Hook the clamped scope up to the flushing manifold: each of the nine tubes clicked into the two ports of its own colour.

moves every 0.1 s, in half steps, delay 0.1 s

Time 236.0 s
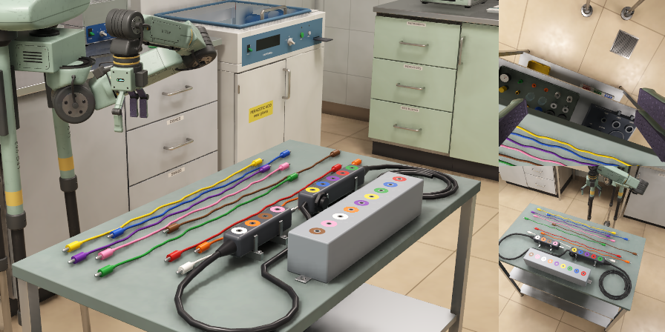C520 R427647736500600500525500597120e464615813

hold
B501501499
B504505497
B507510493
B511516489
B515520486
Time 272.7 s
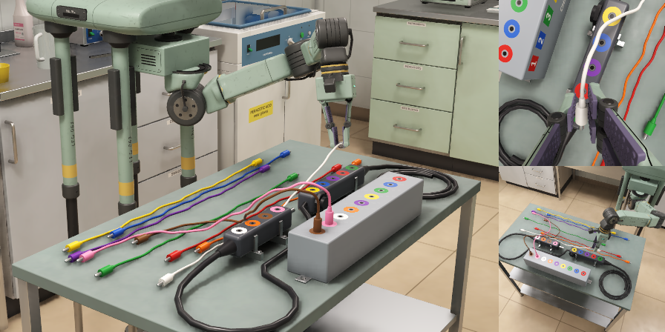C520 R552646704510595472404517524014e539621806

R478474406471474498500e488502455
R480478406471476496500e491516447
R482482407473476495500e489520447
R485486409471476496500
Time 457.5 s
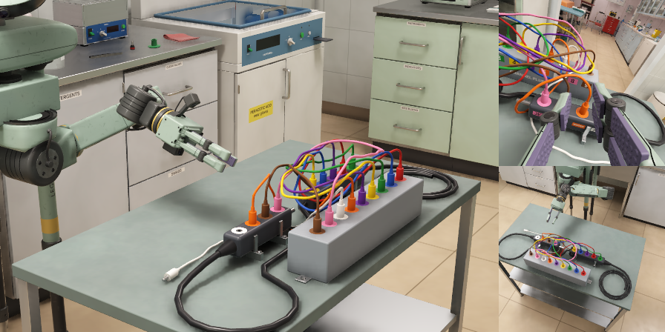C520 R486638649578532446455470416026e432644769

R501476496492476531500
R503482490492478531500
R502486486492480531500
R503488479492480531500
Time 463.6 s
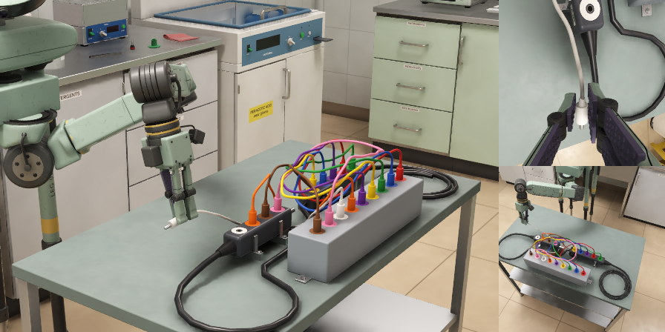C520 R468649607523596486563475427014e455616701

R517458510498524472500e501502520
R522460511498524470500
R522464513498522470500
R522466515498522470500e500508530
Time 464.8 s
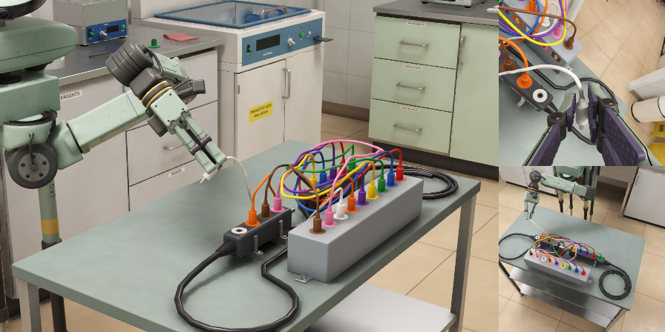C520 R482628616566565463496454412014e454621722

R522498517502520469500
R520504518504520469500
R518508516504522469500
R516512514504522469500
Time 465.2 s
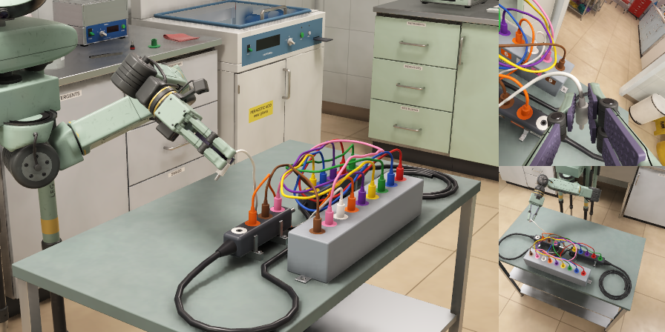C520 R487628619572552454475458413014e453627733

R514518512502522471500
R513524510504522471500
R511528511504522471500
R509534509504524471500
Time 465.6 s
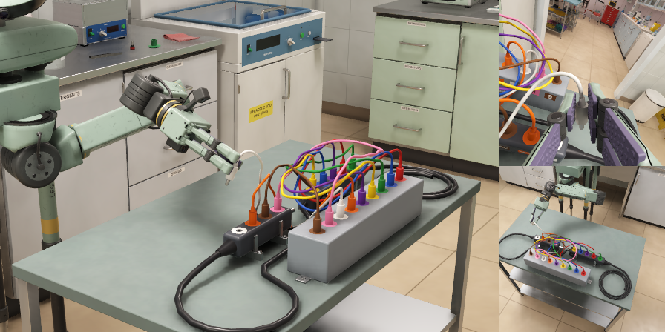C520 R490631622574535442451470418014e451637744

R507540507503524473500
R506546503503524473500e479564541
R504554503505524473500
R502560504505524473500
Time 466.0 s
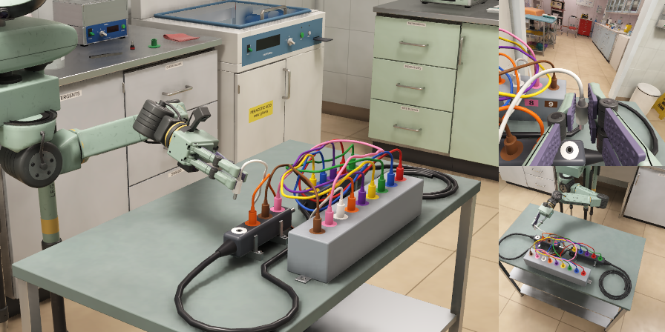C520 R492640624568522430432484428014e447651753

R500560502503522475500
R500540500502514484500
R500516500501506494500
hold
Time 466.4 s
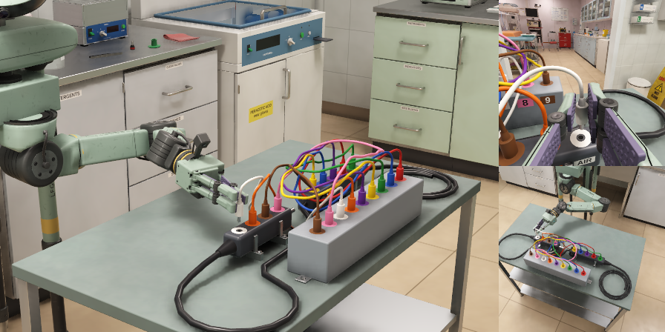C520 R492651624560512421421499439014e442665759

hold
hold
R502510500500500502500e499494504
R502520500502500502500e498498502
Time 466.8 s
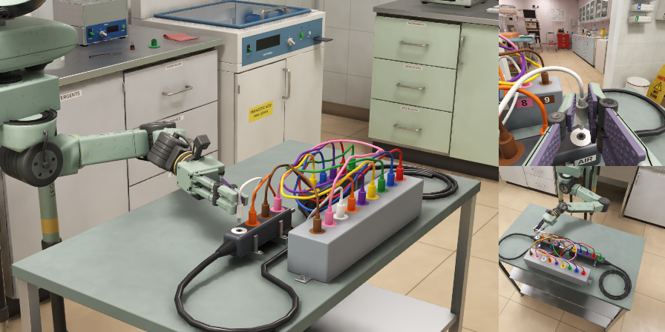C520 R492651624560513421420499440014e442665760

R502522500502500502500
R500518500
R500520500
R502524500502500502500
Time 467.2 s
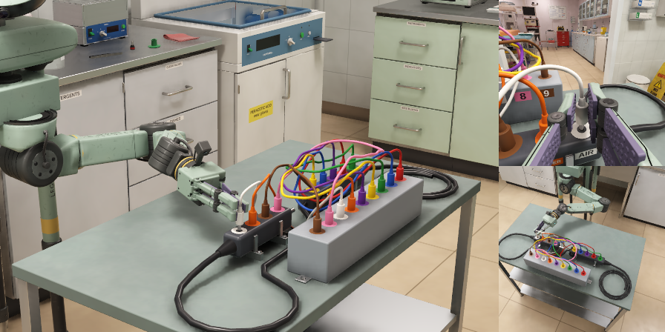C520 R492655624560514421420499440014e442666760

R502528498504500503500
R504530498505500505500
R504536498507500507500
R505542495509500509500
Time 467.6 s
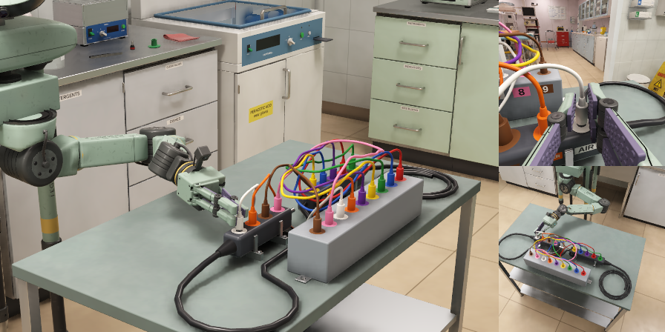C520 R492658624559514421420499440014e442669759

R505536495
Re504488498
hold
hold
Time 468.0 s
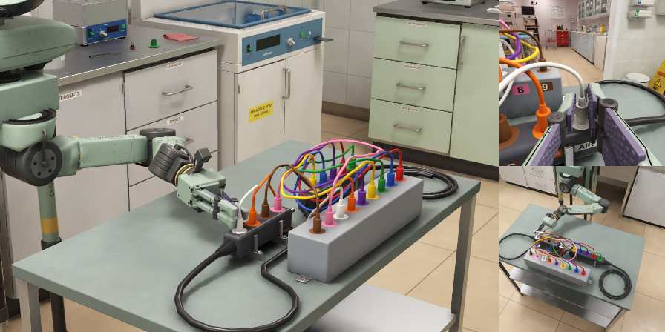C520 R492659624559514421420499440014e442669759

R504514498505500505500
R502496500500500502500e500484502
R500492500
R500492500500500500511
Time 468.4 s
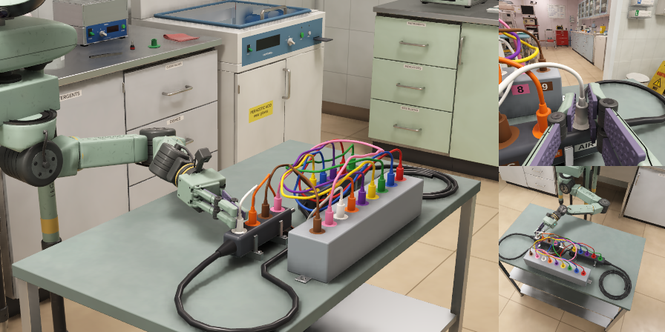C520 R492659624559515421420499440014e442668760

R500492500500500498500
hold
hold
R500500500
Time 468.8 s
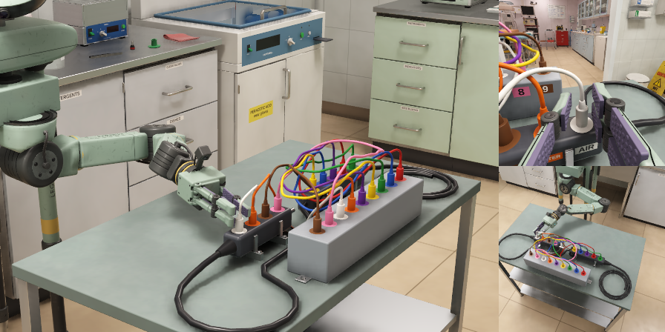C520 R492658624559514421420499440026e442667760

hold
hold
hold
R490500513
R478496531
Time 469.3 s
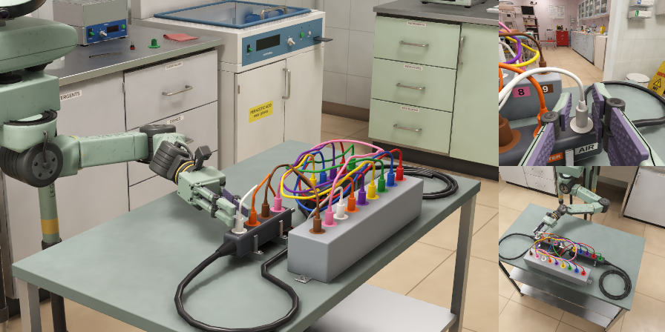C520 R492658624559514421420499440026e442667760

R460482553e450484551
R450468567e431460563
R446452569e422442566
R453436560500500500524
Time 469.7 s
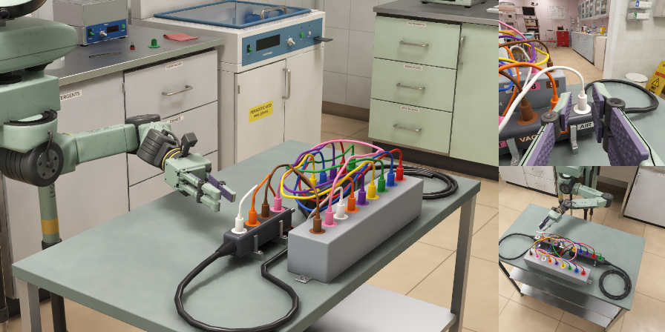C520 R483653636559514421420499440026e432663770

R458426554e417410547
R462414549
R467412542
R472416536e407406518
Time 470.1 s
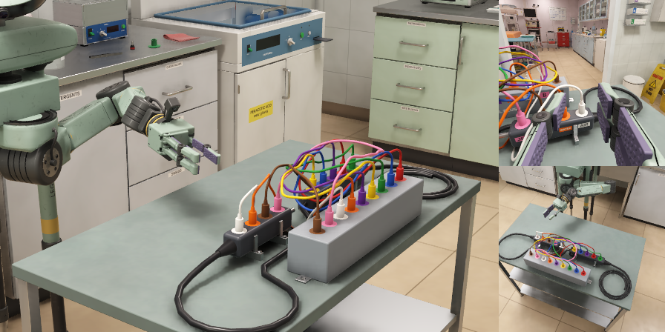C520 R475636648559515421420499440043e414645780

R483446522
hold
hold
hold
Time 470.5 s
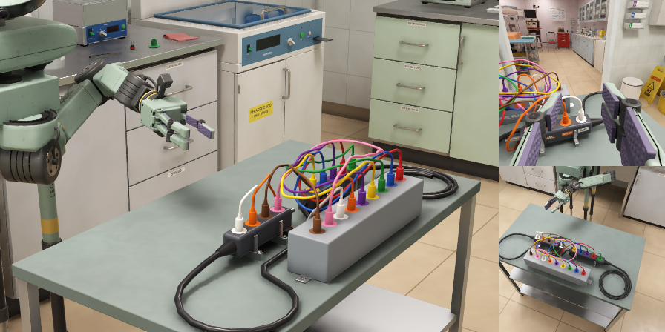C520 R472627651559515421420499440050e401632783

R498498500
hold
hold
hold
